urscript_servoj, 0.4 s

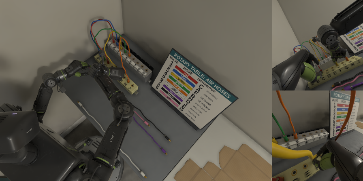R joints 77 -11 -92 59 35 -91 141, 592 93 79, 38 24 -89, 51 -86 -2, 0, tips 17 34 125, 16 55 126, 6 43 71, -10 40 63, -21 40 57. L joints -4 15 13 132 45 -52 -9, 465 214 153, 61 -35 -71, -73 12 -68, 13, tips 15 -27 124, 15 -67 125, 7 -44 74, -10 -40 66, -21 -39 59. Torso joints 457. Base. Camera 178 -307 1034, 35 23 -91, 57 -82 1
servoj([1.3367, -0.1891, -1.6061, 1.0296, 0.6145, -1.5923, 2.4681]) # right
rq_move(255) # right
set_thumb([0.017, 0.034, 0.125]) # right
set_index([0.016, 0.055, 0.126]) # right
set_middle([0.006, 0.043, 0.071]) # right
set_ring([-0.010, 0.040, 0.063]) # right
set_little([-0.021, 0.040, 0.057]) # right
servoj([-0.0741, 0.2600, 0.2195, 2.2981, 0.7904, -0.9029, -0.1608]) # left
rq_move(221) # left
set_thumb([0.015, -0.027, 0.124]) # left
set_index([0.015, -0.067, 0.125]) # left
set_middle([0.007, -0.044, 0.074]) # left
set_ring([-0.010, -0.040, 0.066]) # left
set_little([-0.021, -0.039, 0.059]) # left
set_torso([0.457])
set_base([0.000, 0.000, 0.0000])

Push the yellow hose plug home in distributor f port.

servoj([1.3156, -0.2032, -1.6178, 0.9942, 0.6159, -1.5718, 2.4618]) # right
rq_move(254) # right
set_thumb([0.016, 0.042, 0.122]) # right
set_index([0.017, 0.046, 0.123]) # right
servoj([-0.0709, 0.2609, 0.2190, 2.2945, 0.7900, -0.9043, -0.1600]) # left
set_index([0.015, -0.066, 0.125]) # left
set_middle([0.006, -0.043, 0.074]) # left
set_base([0.000, 0.000, 0.0006])
